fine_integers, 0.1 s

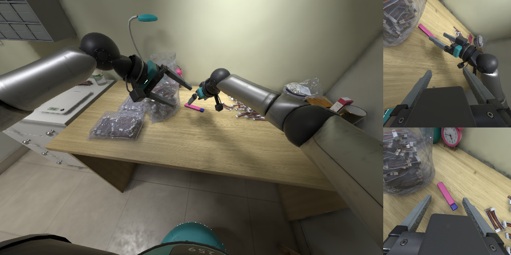R 620 61 80, 53 36 -77, 57 -82 0, 80. L 455 110 210, 43 -59 -68, 18 -69 70, 80. Camera 89 12 457, 67 10 -73, 15 -99 0
62029,6074,7952,-26492,-8398,-9598,8000,45533,10984,20988,23290,4319,4438,8000

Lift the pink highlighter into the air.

62030,6074,5953,-26493,-8398,-9599,8000,45534,10984,18989,23296,4324,4434,8000
